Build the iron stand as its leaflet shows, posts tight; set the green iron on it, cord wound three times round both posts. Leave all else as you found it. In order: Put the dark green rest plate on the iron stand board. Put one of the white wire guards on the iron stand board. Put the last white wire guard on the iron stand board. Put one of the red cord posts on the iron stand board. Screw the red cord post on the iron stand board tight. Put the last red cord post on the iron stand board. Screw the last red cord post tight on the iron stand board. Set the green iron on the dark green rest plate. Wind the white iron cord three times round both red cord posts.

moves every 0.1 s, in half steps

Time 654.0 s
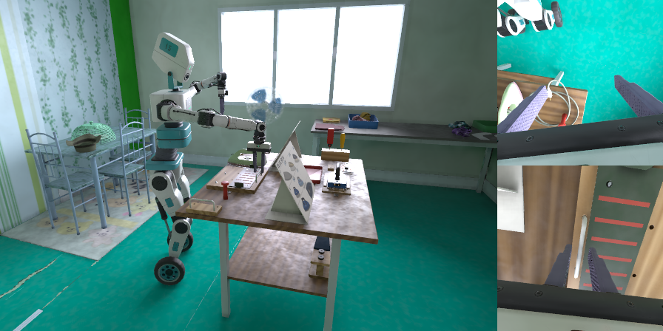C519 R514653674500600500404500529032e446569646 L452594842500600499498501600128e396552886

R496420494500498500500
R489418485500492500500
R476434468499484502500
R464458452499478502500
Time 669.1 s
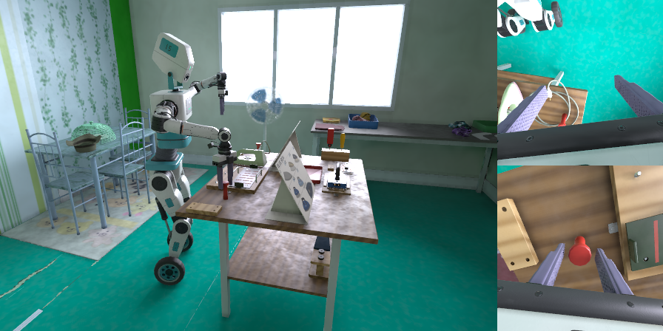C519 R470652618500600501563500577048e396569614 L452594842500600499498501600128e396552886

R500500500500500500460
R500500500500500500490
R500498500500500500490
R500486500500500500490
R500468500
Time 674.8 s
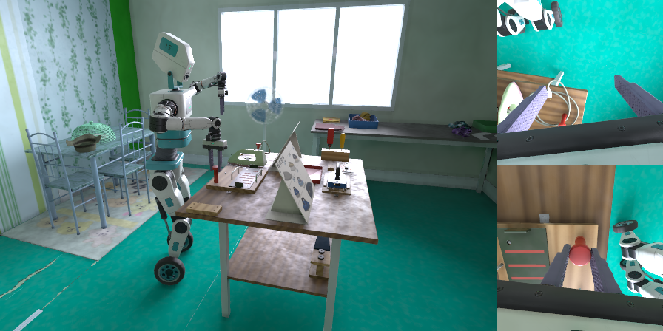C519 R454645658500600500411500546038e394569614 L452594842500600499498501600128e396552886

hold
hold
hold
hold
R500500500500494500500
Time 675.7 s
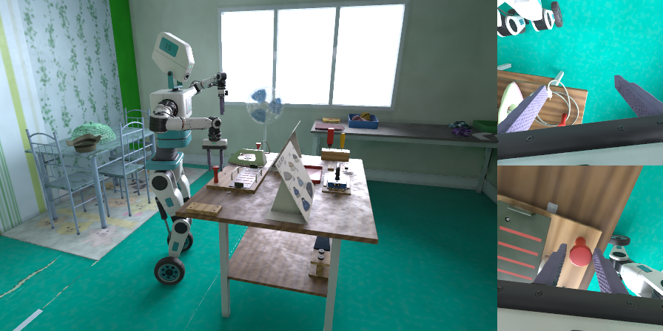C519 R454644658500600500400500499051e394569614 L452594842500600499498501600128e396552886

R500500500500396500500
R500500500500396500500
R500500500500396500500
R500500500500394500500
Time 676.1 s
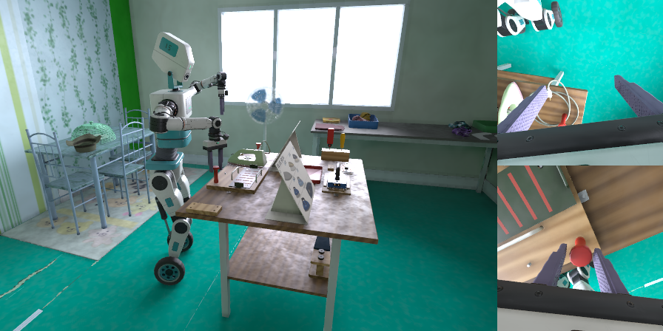C519 R454644658500600499424499435051e394569614 L452594842500600499498501600128e396552886

R500500500500394500500
R500500500500396500500
R500500500500396500500
R500500500500396500500
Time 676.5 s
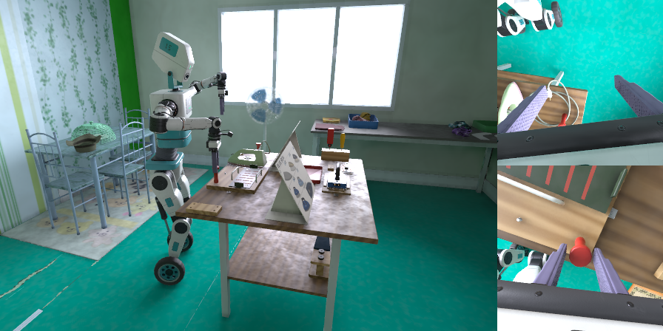C519 R454644658500600499494499400051e394569614 L452594842500600499498501600128e396552886

R500500500500396500500
R501500498500396500500
R501500498499396502500
R500500500499396502500
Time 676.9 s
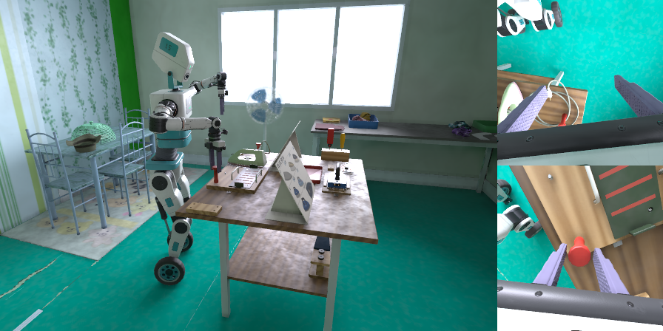C519 R454644657500600499574499433051e394569614 L452594842500600499498501600128e396552886

R499500502500396500500
R500500500500396500500
R500500500499394502500
R500500500499394502500
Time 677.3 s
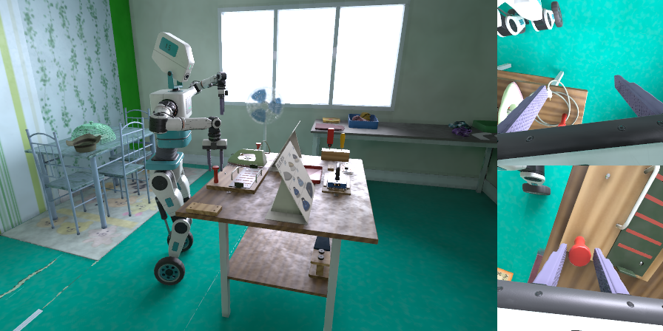C519 R454644658501600499600499496051e394570614 L452594842500600499498501600128e396552886

R500500500500396500500e501500498
R500500500500396500500e500492500 Le498502499
R500498500499396502500
R500498500499396502500
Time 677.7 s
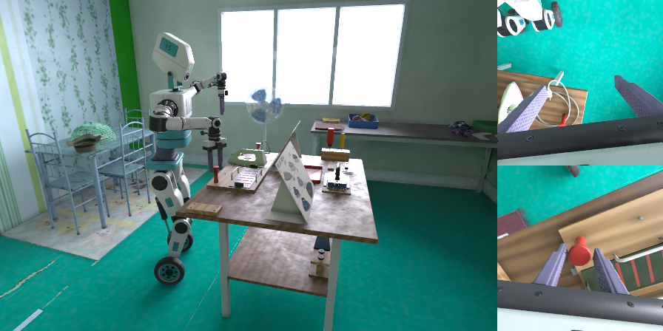C519 R454644658501600499565500576051e394569614 L452594842500600499498501600128e396552886

R498502499499396502500
R500500500500396500500
R500500500500396500500
R500500500499402502500
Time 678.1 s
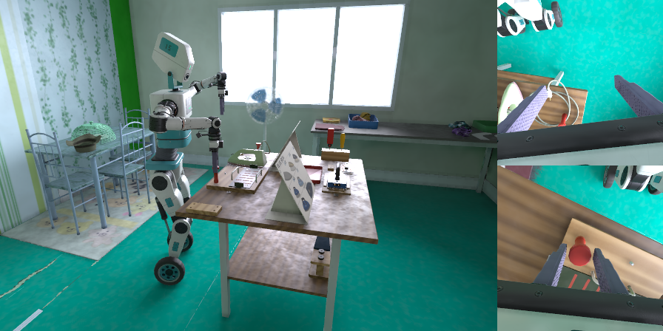C519 R454644658501600500501500600051e393569614 L452594842500600499498501600128e396552886

R500500500499440502500
R500500500500480500500
hold
R500500500500500500460
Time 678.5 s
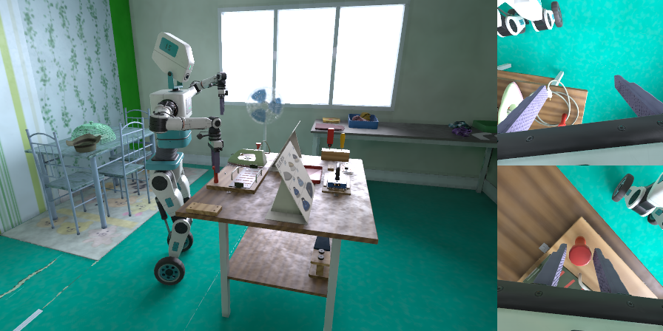C519 R454644658500600499465501594051e394569614 L452594842500600499498501600128e396552886

R500500500500500500460
R500500500500500500460
hold
R500500500500500500490
R500500500500500500490
R500500500500500500490
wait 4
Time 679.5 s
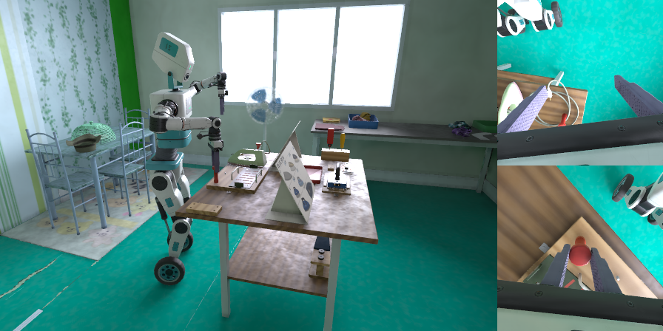C519 R454644658500600499464501593038e394569614 L452594842500600499498501600128e396552886

R500500500500544500500
R500500500500590500500
R500500500500604500500
R500500500500604500500
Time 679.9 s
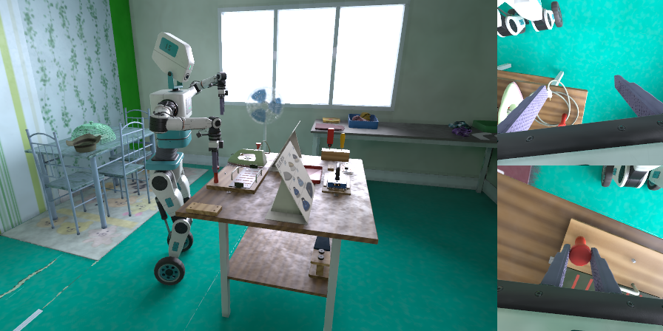C519 R454644658500600499517501599038e394569614 L452594842500600499498501600128e396552886

R500500500501604498500
R500500500501604498500
R502500501501606498500
R501500503501606498500
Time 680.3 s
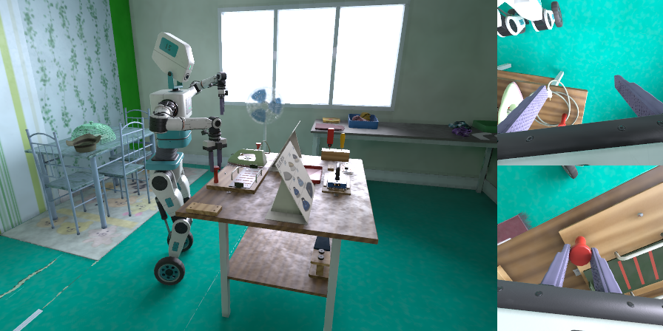C519 R454644657500600499583501556038e394569614 L452594842500600499498501600128e396552886

R501500503501604498500
R501500503501604498500
R502500501499604497500
R502500501499604497500
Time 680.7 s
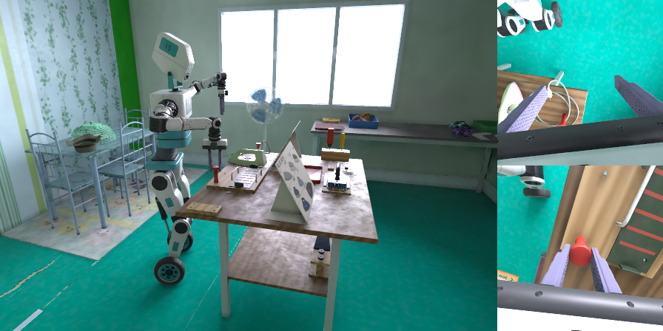C519 R454644657499600500598501480038e394569614 L452594842500600499498501600128e396552886

R502500501499606497500
R504500502499606497500
R504500502499604497500
R504500502499604497500
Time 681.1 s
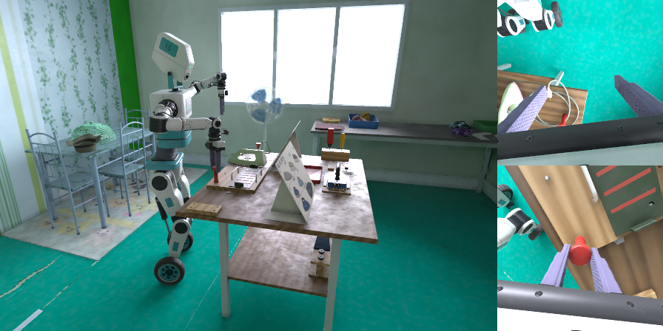C519 R454645657499600500554501416038e394570614 L452594842500600499498501600128e396552886

R504500502499604497500
R504500502497604497500
R504500500496606498500
R504500500496606498500
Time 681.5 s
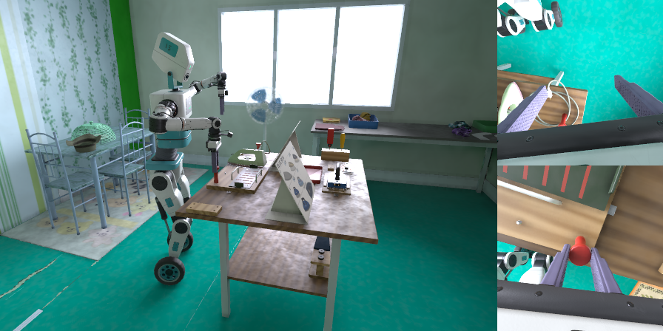C519 R454645658499600501477500403038e393570614 L452594842500600499498501600128e396552886

R504500500496604498500
R503500499496604498500
R503500499496604498500
R503500499498604499500e504496500
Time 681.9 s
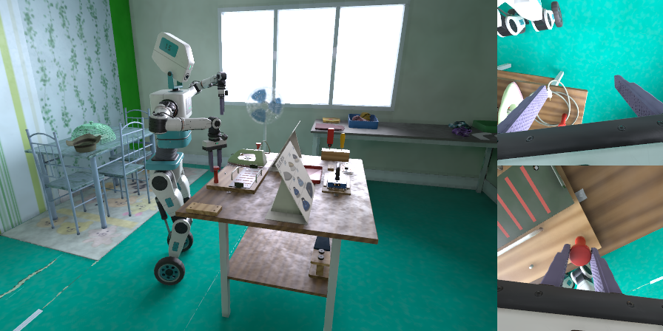C519 R454645658500600500414500448038e393570614 L452594842500600499498501600128e396552886

R503500499498606499500
R503500499498606499500
R503500499500604500500
R503500499500598500513
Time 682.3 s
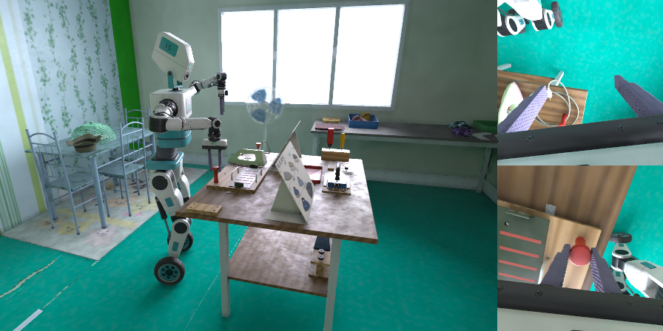C519 R454645658500600500401500516038e393569614 L452594842500600499498501600128e396551886

R501500498500560500500
R501500498500520500500
hold
hold
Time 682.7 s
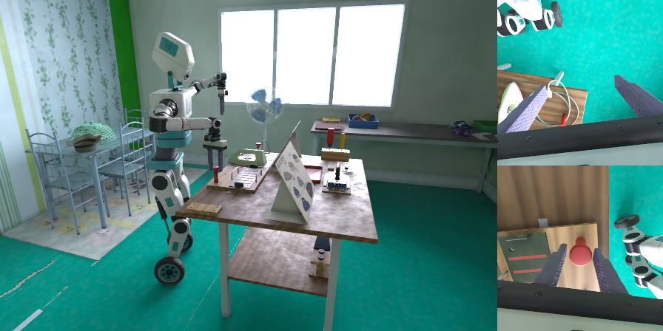C519 R454645658500600500414501550051e393569614 L452594842500600499498501600128e396551886

hold
R500500500500494500500
R500500500500456500500
R500500500499416502500
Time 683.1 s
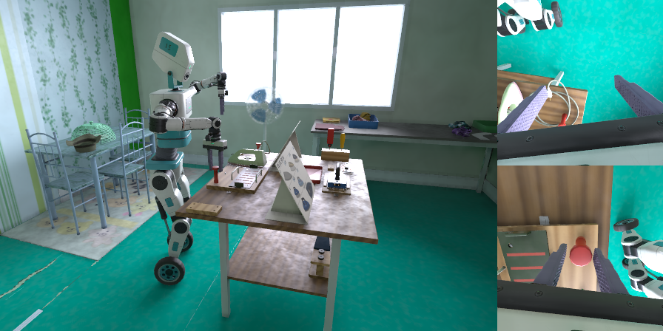C519 R454645658500600500407500537051e393569614 L452594842500600499498501600128e396551886

R500500500499398502500
R500500500500396500500
R500500500500396500500
R500500500500396500500
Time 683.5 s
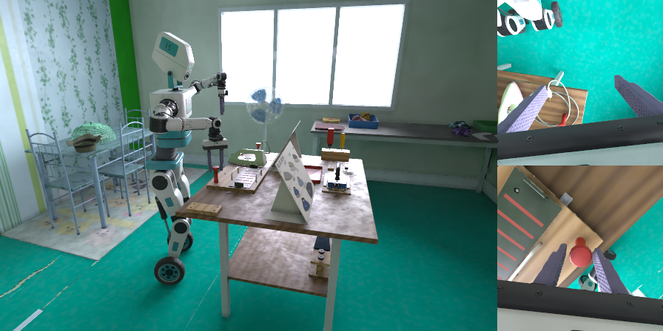C519 R454645657500600499408500461051e394570614 L452594842500600499498501600128e396551886

R500500500500396500500
R500500500500394500500
R500500500500394500500
R500500500500396500500
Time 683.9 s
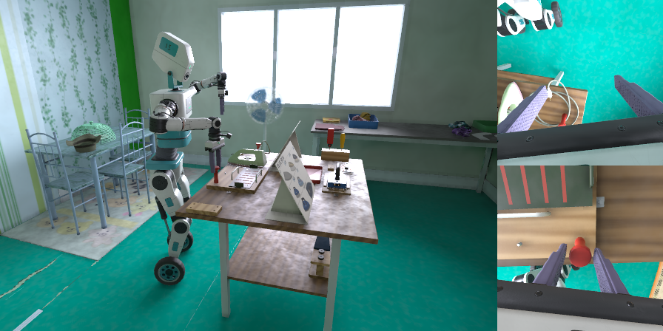C519 R454645658500600499464500407051e394570614 L452594842500600499498501600128e396551886

R500500500500396500500
R500500500499396502500
R500500500499396502500
R500500500500396500500
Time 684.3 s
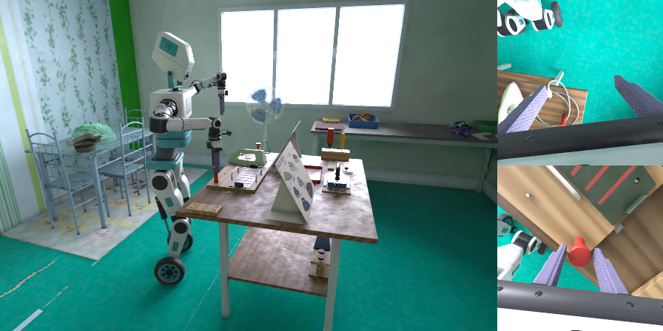C519 R454645658500600499542499409051e394570614 L452594842500600499498501600128e396551886

R500500500500396500500e499496497
R500500500500396500500
R500500500499396502500
R498500499499394502500
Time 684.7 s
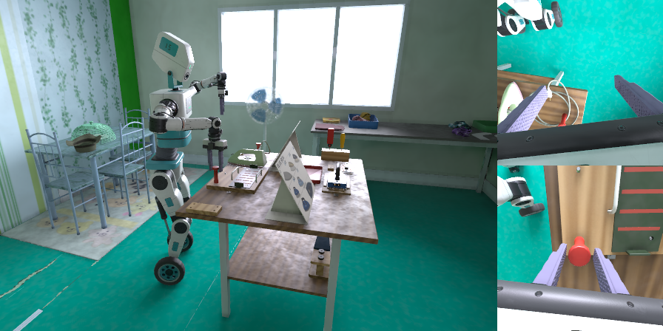C519 R454645658501600499590499457051e394570614 L452594842500600499498501600128e396551886

R500500500501394503500
R500500500502396501500
R500500500500396500500
R500500500500396500500
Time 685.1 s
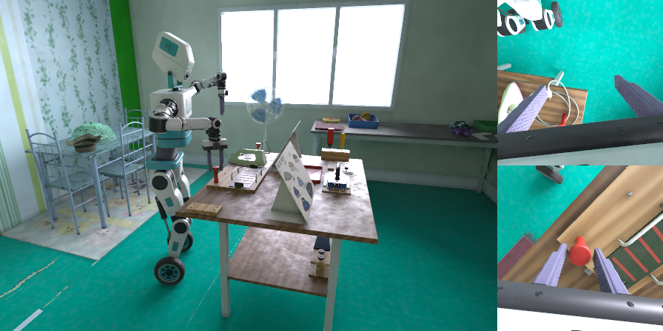C519 R454645657500600500590500544051e393570614 L452594842500600499498501600128e396551886

R499500502499396502500
R500500500499396502500
R500500500500396500500
R500500500500396500500
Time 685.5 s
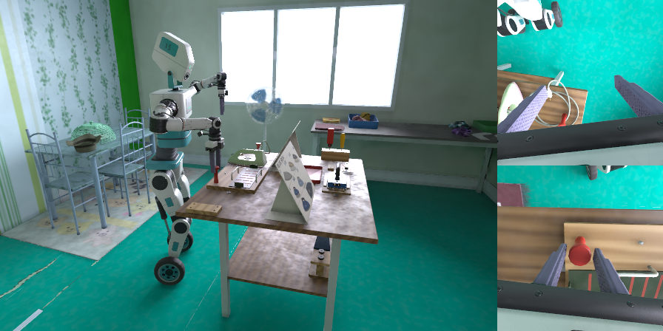C519 R454645658500600500531500595051e394570614 L452594842500600499498501600128e396551886

R500500500500394500500e501498498
R500500500500402500500
R500500500500440500500
hold
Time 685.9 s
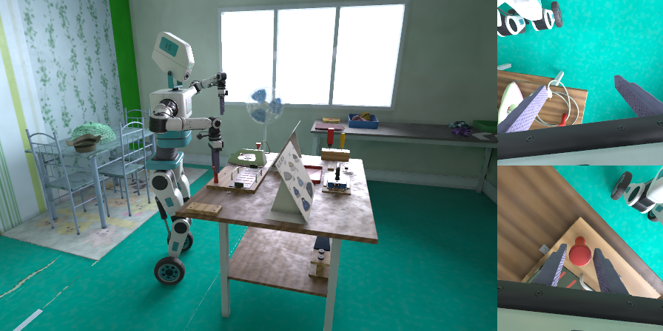C519 R454645658500600500468500595051e393570614 L452594842500600499498501600128e396551886

hold
R501500498500500500460
R501500498500500500460
R500500500500500500460
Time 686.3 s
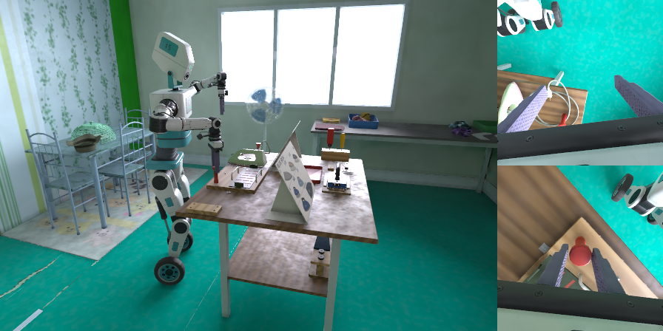C519 R454645658500600500465500594039e393570614 L452594842500600499498501600128e396551886

R500500500500500500460
R500500500500500500490
R500500500498500499490
R500500500498500499490
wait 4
R500500500500546500500
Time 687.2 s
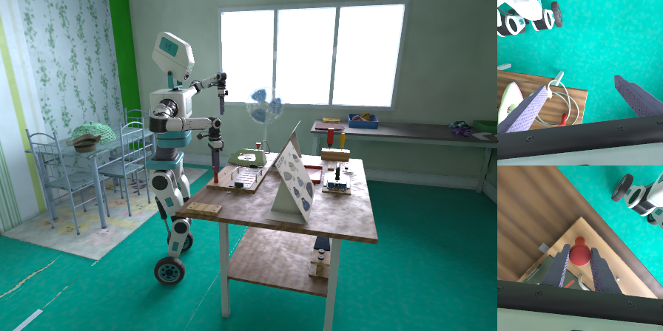C519 R454645658500600500469500595038e393570614 L452594842500600499498501600128e396551886

R500500500500590500500
R500500500498604499500
R500500500498604499500
R500500500498604499500
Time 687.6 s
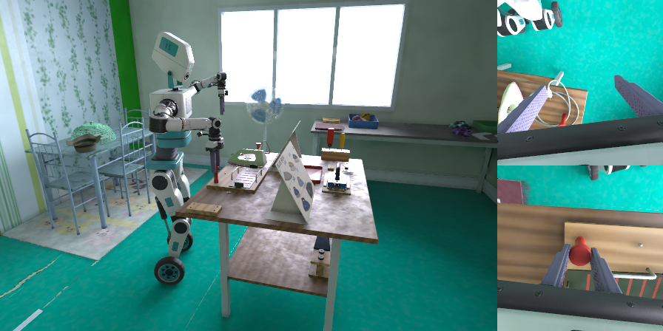C519 R454645658500600500546500589038e393570614 L452594842500600499498501600128e396551886

R500500500498604499500
R500500500498604499500
R502500501498604499500
R502500501500606500500
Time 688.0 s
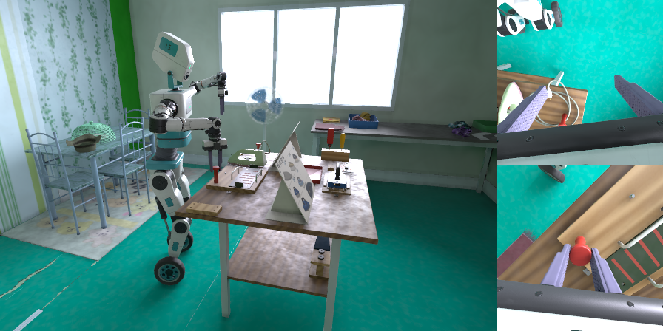C519 R454645657500600500592500539038e393570614 L452594842500600499498501600128e396551886

R502500501500606500500
R501500503500604500500
R502500501501604498500
R502500501499606497500
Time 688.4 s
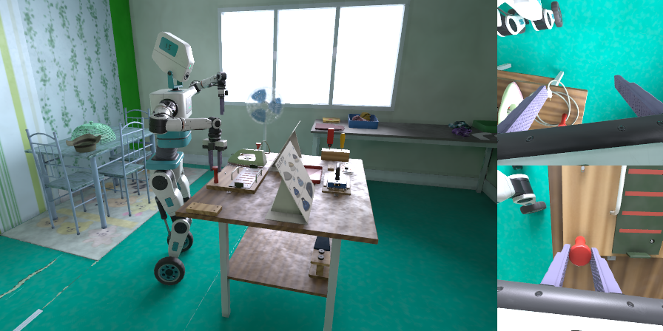C519 R454645657500600500588500452038e393570614 L452594842500600499498501600128e396551886

R504500502498606499500
R504500502499604497500
R504500502499604497500
R504500502499604497500
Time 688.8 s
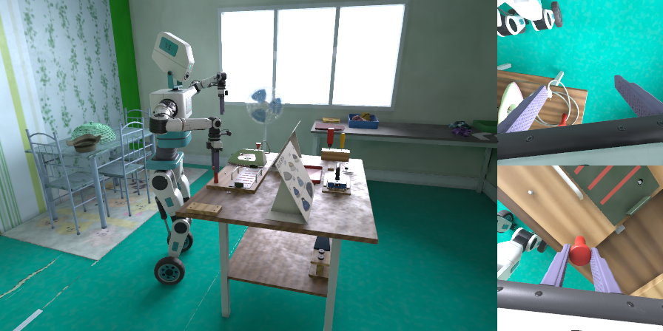C519 R454645658499600500536500407038e394570614 L452594842500600499498501600128e396551886

R504500502499606497500
R504500500499606497500
R504500500499604497500
R504500500499604497500
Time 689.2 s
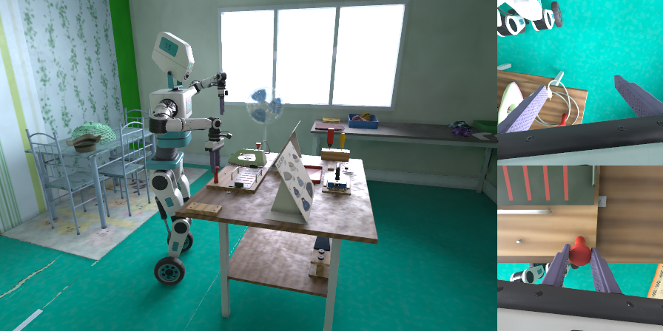C519 R454645658499600500458500409038e393570614 L452594842500600499498501600128e396551886

R503500499496606498500
R503500499496606498500
R503500499498604499500
R503500499498604499500
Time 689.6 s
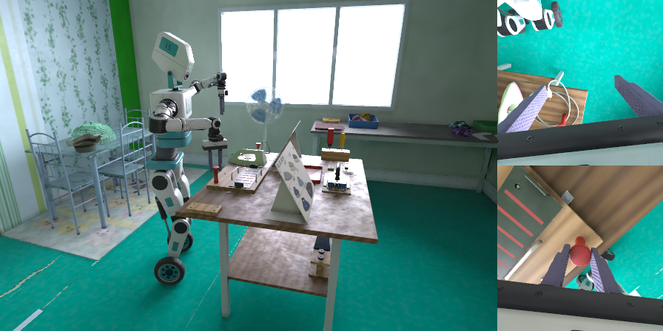C519 R454645658500600500406500467038e393571614 L452594842500600499498501600128e396551886

R503500499498606499500e505496498
R503500499498606499500
R503500499500598500513
R501500498500560500500
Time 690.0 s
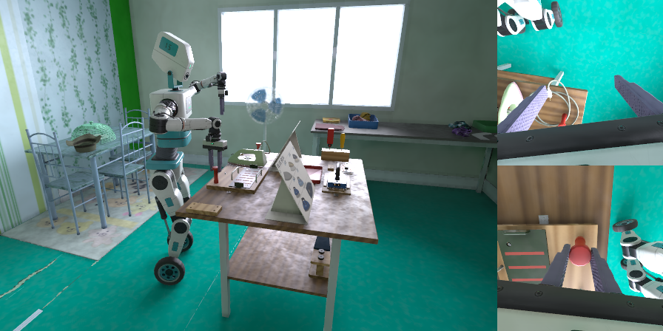C519 R454645658500600500412500548038e394570614 L452594842500600499498501600128e396551886

R501500498498520499500
hold
R499500502500492500500
R499500502500456500500
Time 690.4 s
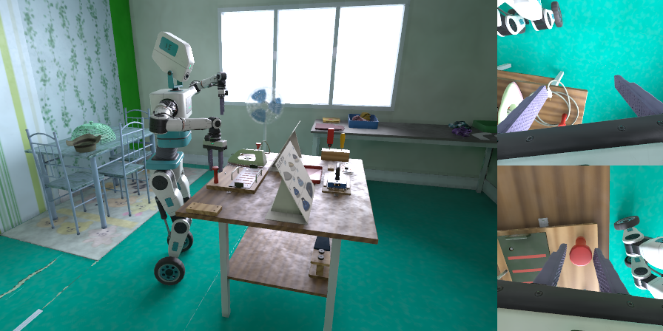C519 R454645658500600499413501549051e394570614 L452594842500600499498501600128e396551886

R500500500500416500500
R500500500499398502500
R500500500499396502500
R500500500500396500500
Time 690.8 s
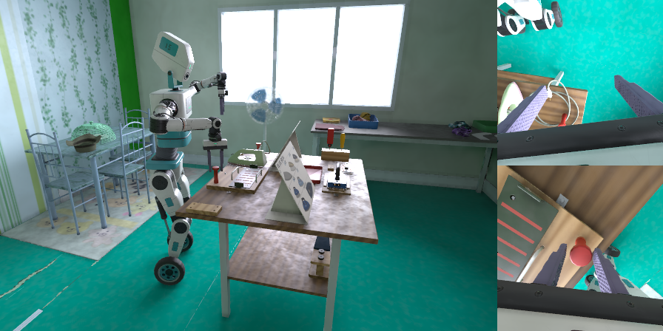C519 R454645658500600499402500481051e394570614 L452594842500600499498501600128e396551886

R500500500500396500500
R500500500500396500500
R500500500499394502500
R500500500499394502500
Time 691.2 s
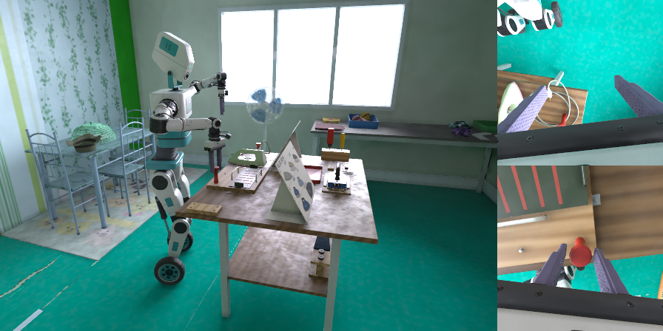C519 R454645658500600499446499416051e394570614 L452594842500600499498501600128e396551886

R500502500502396501500
R500500500502396501500
R500500500500396500500
R500500500500396500500
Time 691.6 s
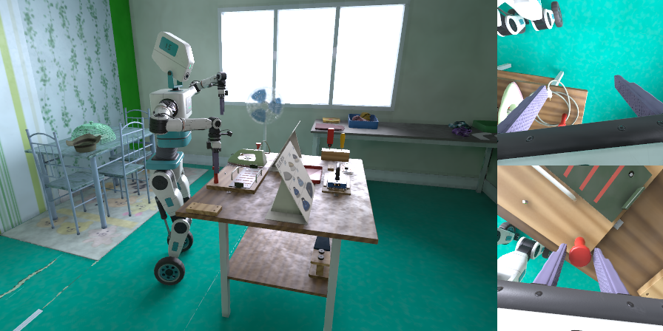C519 R454645658500600500532500405051e394571614 L452594842500600499498501600128e396551886

R500500500500396500500
R500500500500396500500
R500500500500396500500
R500500500499396502500
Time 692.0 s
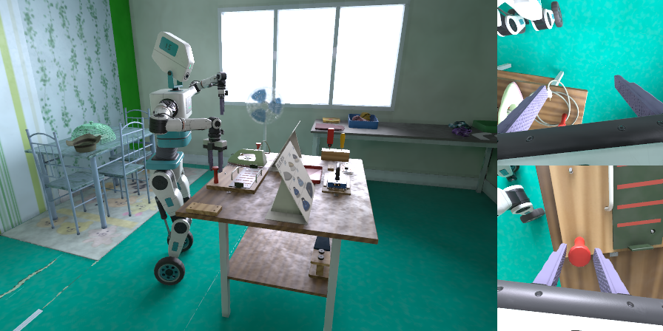C519 R454645658500600500585499448051e393570614 L452594842500600499498501600128e396551886

R500500500499394502500
R500500500500394500500
R500500500500396500500
R500500500500396500500
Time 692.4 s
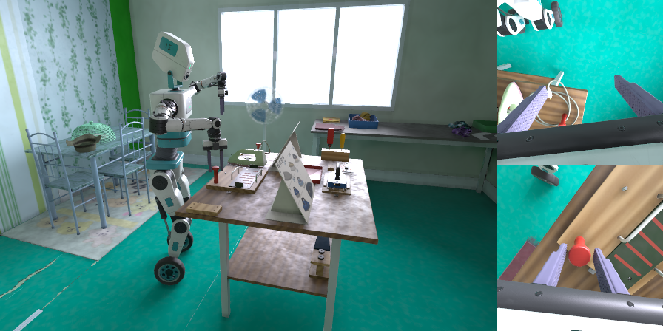C519 R454645658500600499594500535051e393571614 L452594842500600499498501600128e396551886

R500500500499396502500
R500500500499396502500
R500500500500396500500e501494498
R498500499500396500500
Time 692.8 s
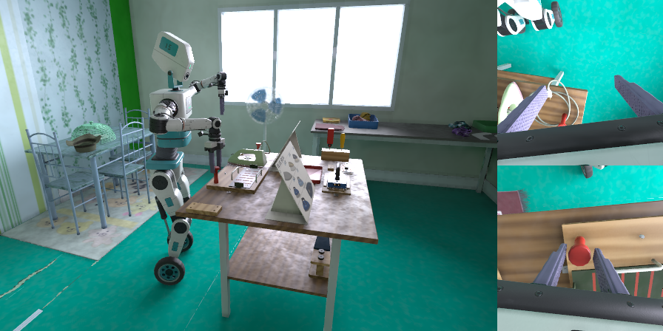C519 R454645658500600500541500591051e394570614 L452594842500600499498501600128e396551886

R500500500500396500500
R500500500499394502500
R500500500499402502500
R500500500500440500500
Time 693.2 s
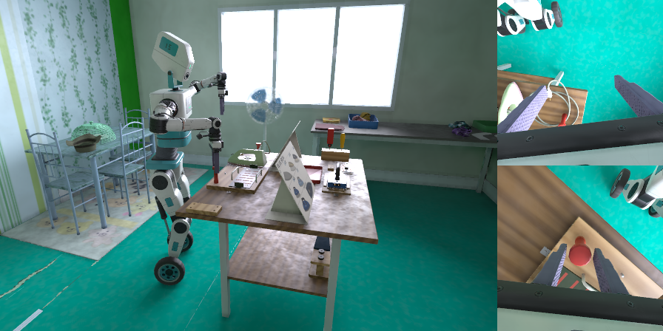C519 R454645658500600500469500595051e394570614 L452594842500600499498501600128e396551886

R500500500500480500500
hold
R500500500500500500460
R500500500500500500460
R500500500500500500460
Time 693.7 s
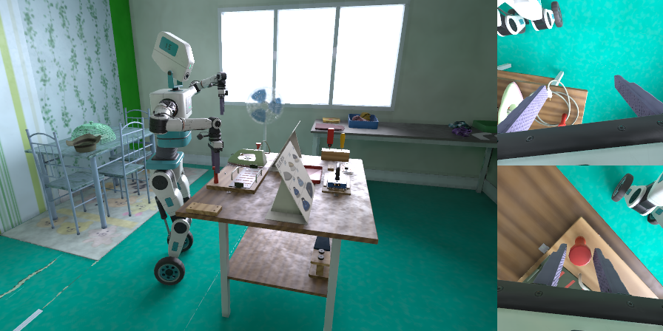C519 R454645658500600500465500594051e394570614 L452594842500600499498501600128e396551886

R500500500500502500460
R500500500500502500490
R500500500500500500490
R500500500500500500490
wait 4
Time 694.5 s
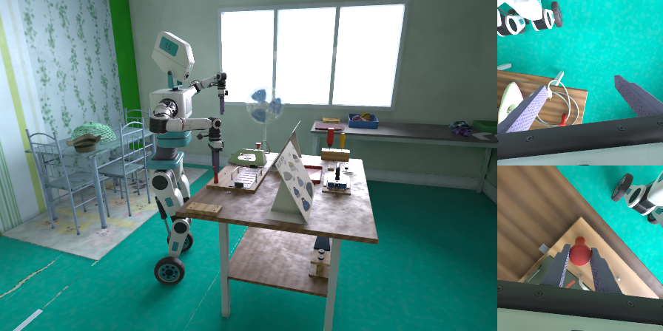C519 R454645658500600500466500594038e394570614 L452594842500600499498501600128e396551886

R500500500500544500500
R500500500500588500500
R500500500500604500500
R500500500498604499500
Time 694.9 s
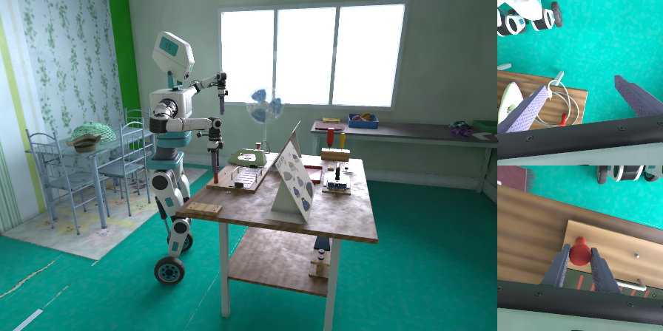C519 R454645658500600500528500596038e394570614 L452594842500600499498501600128e396551886

R500500500498604499500
R500500500498604499500
R500500500498604499500
R502500501498604499500
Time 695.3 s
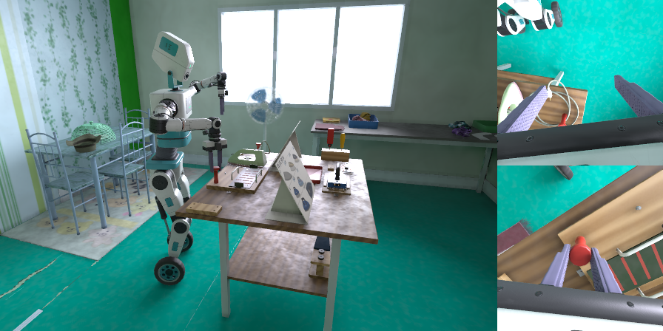C519 R454645657500600500588500548038e393570614 L452594842500600499498501600128e396551886

R502500501501604498500
R502500501501606498500
R501500503501606498500
R502500501501604498500
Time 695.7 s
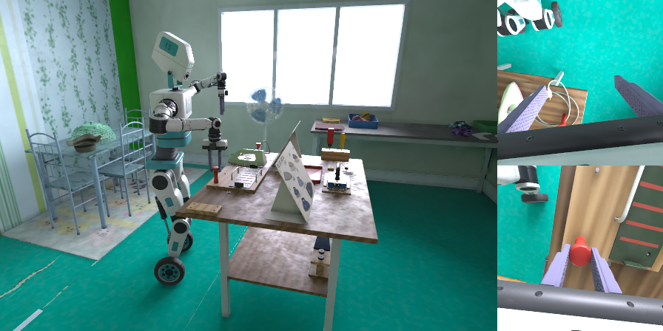C519 R454645657500600500595500470038e393571614 L452594842500600499498501600128e396551886

R502500501499604497500
R504500502499604497500e502494501 Le498500499
R504500502499606497500
R504500502499606497500
